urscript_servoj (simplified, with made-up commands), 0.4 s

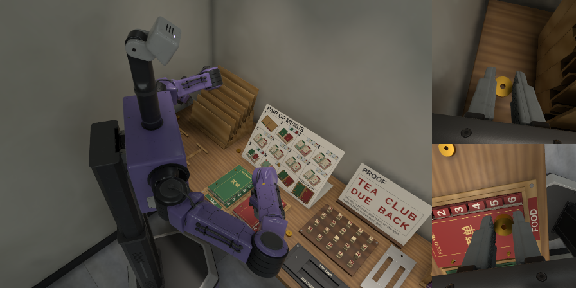R joints 89 51 70 122 50 90 109, 397 -168 120, 2 -5 -100, -88 -47 1, 24. L joints 84 21 -53 106 -57 94 -152, 283 663 72, 62 33 -71, 47 -88 -1, 22. Torso joints 831. Base. Camera 67 -757 1177, 17 68 -72, 97 -24 0
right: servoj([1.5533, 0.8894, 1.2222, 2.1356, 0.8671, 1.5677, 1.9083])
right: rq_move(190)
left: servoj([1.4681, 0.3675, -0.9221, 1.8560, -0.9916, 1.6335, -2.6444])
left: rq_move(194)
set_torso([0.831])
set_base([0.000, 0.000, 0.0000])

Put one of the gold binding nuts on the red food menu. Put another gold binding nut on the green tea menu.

right: servoj([1.5054, 0.6482, 1.2389, 2.1294, 0.8698, 1.5443, 1.8854])
right: rq_move(212)
left: servoj([1.5853, 0.3256, -0.9933, 2.1223, -1.0625, 1.7431, -2.6040])
left: rq_move(211)
set_base([0.000, 0.000, -0.0002])
